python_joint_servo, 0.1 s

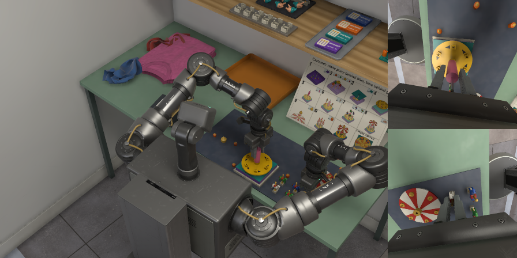R joints 109 33 -117 119 -68 6 87, 462 -238 56, 0 0 -100, -100 8 0, 11. L joints 112 1 -108 99 -69 18 85, 478 10 113, 1 0 -100, 97 -22 1, 33. Torso joints 627. Base. Camera -653 -636 1566, 53 46 -71, 61 -79 -5
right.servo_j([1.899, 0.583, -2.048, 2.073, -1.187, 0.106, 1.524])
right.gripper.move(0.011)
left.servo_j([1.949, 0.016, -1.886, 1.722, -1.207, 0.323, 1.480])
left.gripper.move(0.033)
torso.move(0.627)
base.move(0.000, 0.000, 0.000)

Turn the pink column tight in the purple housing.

right.servo_j([1.896, 0.582, -2.049, 2.071, -1.185, 0.104, 1.524])
right.gripper.move(0.007)
left.servo_j([1.945, 0.016, -1.886, 1.717, -1.209, 0.328, 1.981])
left.gripper.move(0.000)
